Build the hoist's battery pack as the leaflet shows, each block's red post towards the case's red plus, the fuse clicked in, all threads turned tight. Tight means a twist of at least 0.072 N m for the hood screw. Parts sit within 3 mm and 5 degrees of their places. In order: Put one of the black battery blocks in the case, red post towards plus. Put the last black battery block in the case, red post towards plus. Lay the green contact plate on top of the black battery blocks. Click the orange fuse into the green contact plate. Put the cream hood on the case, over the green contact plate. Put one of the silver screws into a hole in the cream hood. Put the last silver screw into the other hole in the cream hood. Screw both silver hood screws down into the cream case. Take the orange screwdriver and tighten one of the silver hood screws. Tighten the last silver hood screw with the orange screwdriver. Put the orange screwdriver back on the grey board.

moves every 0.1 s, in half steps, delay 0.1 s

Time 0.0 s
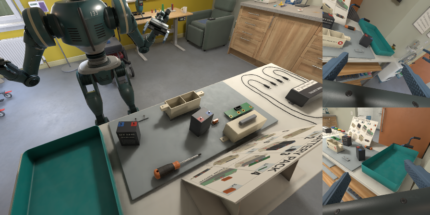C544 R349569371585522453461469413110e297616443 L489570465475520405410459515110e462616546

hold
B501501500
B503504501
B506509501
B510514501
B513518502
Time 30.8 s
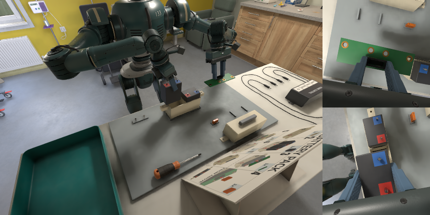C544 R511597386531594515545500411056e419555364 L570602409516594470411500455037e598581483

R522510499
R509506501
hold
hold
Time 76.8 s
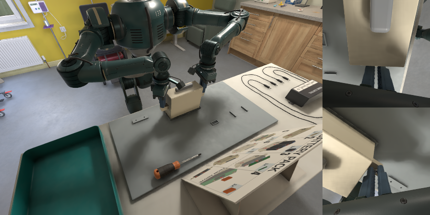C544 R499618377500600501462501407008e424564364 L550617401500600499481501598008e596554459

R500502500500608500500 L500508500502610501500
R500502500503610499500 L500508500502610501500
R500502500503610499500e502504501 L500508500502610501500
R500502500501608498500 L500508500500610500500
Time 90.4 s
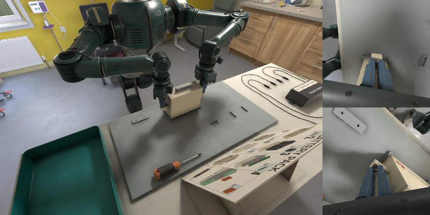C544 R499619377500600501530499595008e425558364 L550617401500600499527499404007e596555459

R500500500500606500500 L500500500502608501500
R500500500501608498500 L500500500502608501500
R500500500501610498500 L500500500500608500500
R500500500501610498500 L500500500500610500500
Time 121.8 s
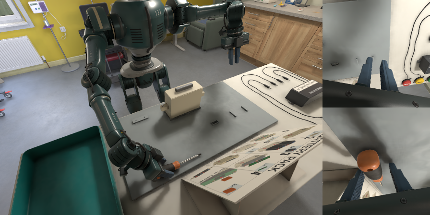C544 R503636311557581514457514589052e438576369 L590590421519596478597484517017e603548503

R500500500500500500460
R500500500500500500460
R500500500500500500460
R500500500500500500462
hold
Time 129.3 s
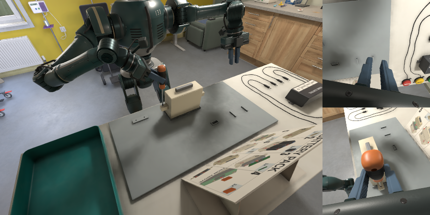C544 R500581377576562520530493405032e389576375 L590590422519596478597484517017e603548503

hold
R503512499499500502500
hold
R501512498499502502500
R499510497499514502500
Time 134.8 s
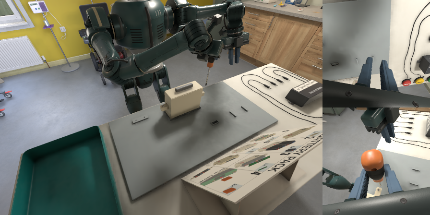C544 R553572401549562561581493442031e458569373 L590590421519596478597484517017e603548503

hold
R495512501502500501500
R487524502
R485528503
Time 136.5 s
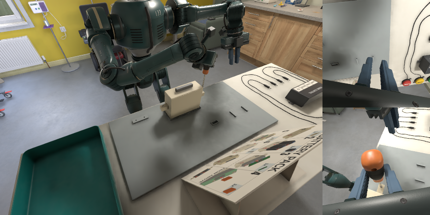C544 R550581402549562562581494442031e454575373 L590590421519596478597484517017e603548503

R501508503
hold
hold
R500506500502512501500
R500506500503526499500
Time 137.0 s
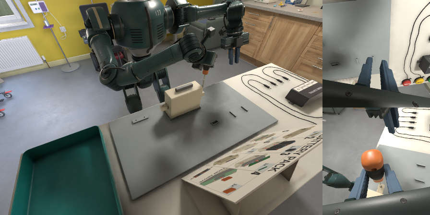C544 R550581402549562561581494441031e453576373 L590590421519596478597484517017e603548503

R500506500501530498500
R500506500500530500500
R502506501502532501500
R502506501502532501500
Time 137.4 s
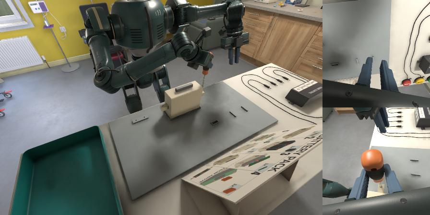C544 R550582402561561550567493426031e447578371 L589590422519596478597484517017e603548503

R502504501502532501500
R502504501502532501500
R500504500502532501500
R501506498502530501500
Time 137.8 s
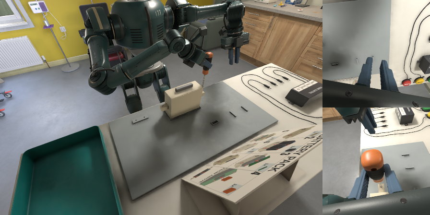C544 R550582402571561534548493412031e443577370 L590590421519596478597484517017e603548503

R501506498502520501500
hold
hold
R502506501502496501500
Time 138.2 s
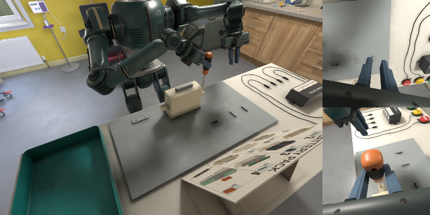C544 R550582402575561524536493407031e442577370 L590590422519596478597484517017e603548503

R502504501502488501500
R502500501502484501500
R502490501502486501500
R504472498500492500500
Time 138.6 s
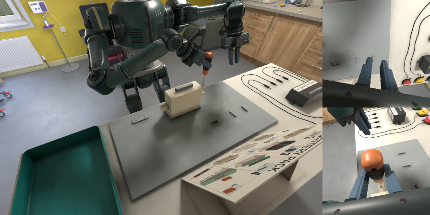C544 R550582402573561530542494410031e442577370 L590590421519596478597484517017e603548503

R507456495
R512458491
R514466487499500502500
R509480492
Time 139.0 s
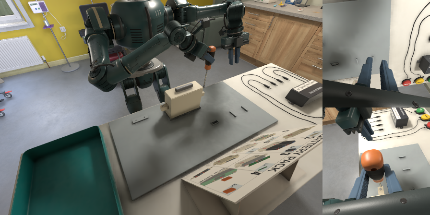C544 R552574401572561533546494411031e446573369 L590590422519596478597484517017e603548503

hold
R500500500
hold
hold
R500500500523518509500
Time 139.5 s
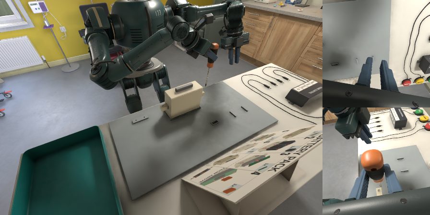C544 R553572400571562533546494411031e447570369 L590590421519596478597484517017e603548503

R500500500546538520500
R500500500559552525500
R500500500568560530500
R500500500571562532500
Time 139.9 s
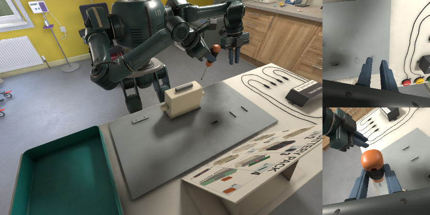C544 R553572400572562533515533407031e447571370 L590590421519596478597484517017e603548503

R500500500571562532500
R500500500568560530500
R498500496561554526500
R488506481542538520500
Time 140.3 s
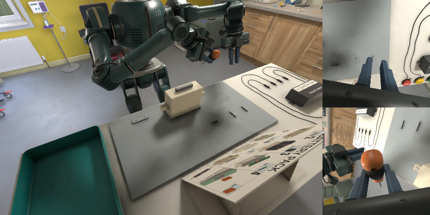C544 R553572400572562532464572441031e448572370 L590590421519596478597484517017e603548503

R475514460524524514500
R464520439520520514500
R456524428521522515500
R452524423521524515500
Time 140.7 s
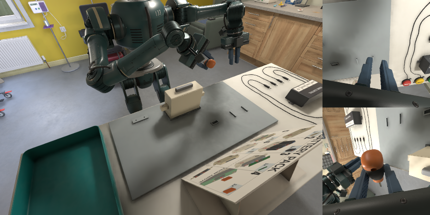C544 R547575389570564531446577466031e443574369 L590590421519596478597484517017e603548503

R453518422521526515500
R453512422520526517500
R453508422520526517500
R451504421520526514500
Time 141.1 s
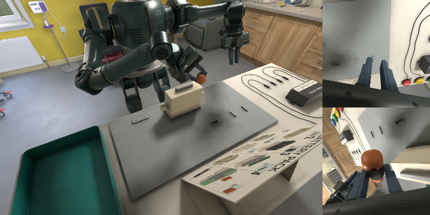C544 R536579372568568528432573490031e433575367 L590590421519596478597484517017e603548503

R450502420520526514500
R450500420520526514500
R451500421520526514500
R453504422520528514500
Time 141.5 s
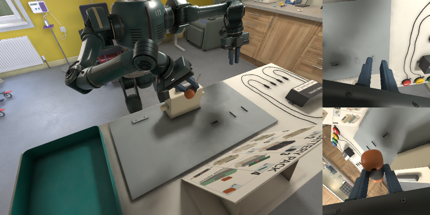C544 R525580354566571526425564516031e426572366 L590590421519596478597484517017e603548503

R454508424520528514500
R457518431518528513500
R462534438518530513500
R468552444518530513500
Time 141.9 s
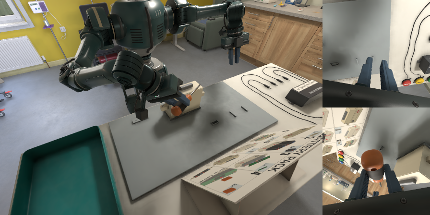C544 R515583338564574522425552541031e422569365 L590590421519596478597484517017e603548503

R471564451518528513500
R474574457518528513500
R476578458516530512500
R477582461517530510500
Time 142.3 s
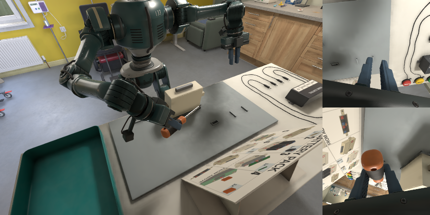C544 R509598327561577519432537564031e421572366 L590590421519596478597484517017e603548503

R477582461517530510500
R477582461518530513500
R478578462516528512500
R482578467513524510500
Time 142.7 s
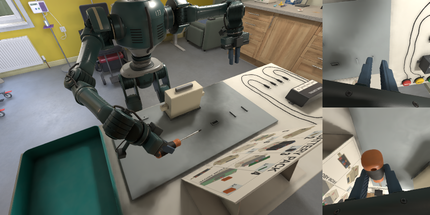C544 R503616318558580517447522582031e423576367 L590590421519596478597484517017e603548503

R487576471510518506500
R496564479505510503500
R504550486
R504534493
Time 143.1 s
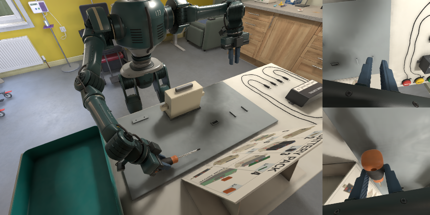C544 R501632313556581515456514589031e430578368 L590590421519596478597484517017e603548503

R501522498
R498510499
hold
R500502500
hold
R500502500502500501521 L500500500500500500539
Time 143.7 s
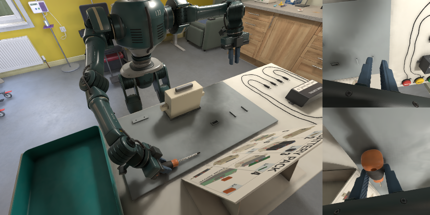C544 R501636313556581515456514588031e434579369 L590590422519596478597484517017e603548503

hold
R500502500500500500500
hold
hold
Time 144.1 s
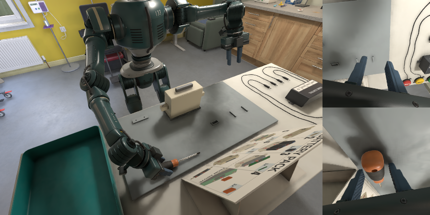C544 R501637313556582515455514588052e435579369 L590590421519596478597484517042e603548504

hold
R497496501
R484480500
R470462499
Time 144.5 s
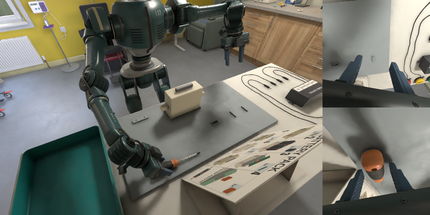C544 R501636313556582515455514588052e434579369 L590590421519596478597484517056e603548504

R462448498499502502500
R458440496495502504500e442492496
R460432489487506511500
R463426483480510518500
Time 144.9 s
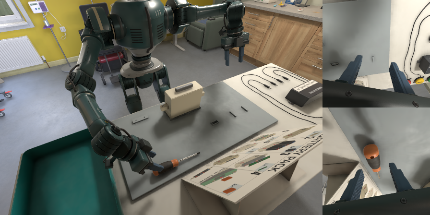C544 R492624312554584512457516589052e422578368 L590590421519596478597484517056e603548504

R467424481477512524500
R467426481477514524500
R470424480475512523500
R468424479475512523500
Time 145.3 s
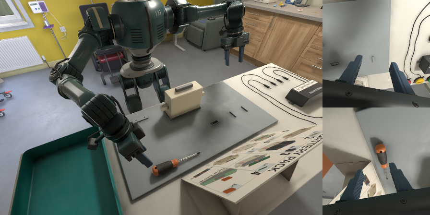C544 R485607307539592491462525589052e413570366 L590590422519596478597484517056e603548504

R467426481476512521500
R469428482478512522500
R476442486483510518500
R484460491487506511500
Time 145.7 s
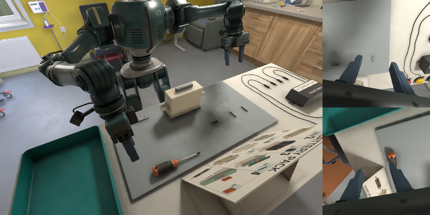C544 R478590303522594472465534587052e411561365 L590590422519596478597484517056e603548504

R491480495
R498494499499502502500
R501500498
hold
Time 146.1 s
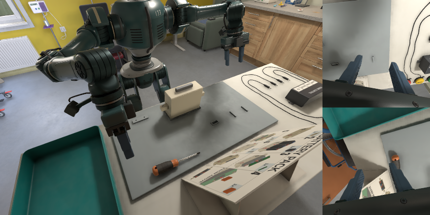C544 R476586302517593468465537586052e411558365 L590590421519596478597484517056e603548504

hold
hold
hold
hold
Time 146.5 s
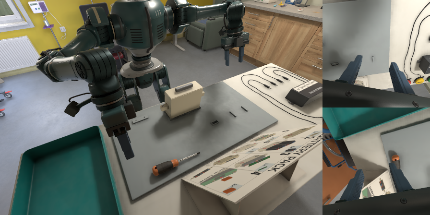C544 R477587302517593468465537586052e411558365 L590590421519596478597484517056e603548504

hold
hold
hold
hold
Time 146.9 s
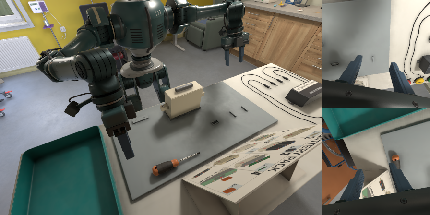C544 R477587302517593468465537586052e411558365 L590590421519596478597484517056e603548504

done
